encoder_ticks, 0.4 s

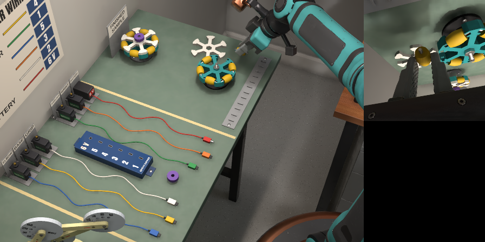R joints 35 -13 118 32 55 -64, 556 -232 80, 55 14 -82, -25 97 0, 19. Camera -41 738 1164, 41 -47 -78, -78 -63 -2
2449,1904,3395,2413,2669,1322,19

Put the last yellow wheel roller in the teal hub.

2379,1920,3389,2405,2628,1368,0
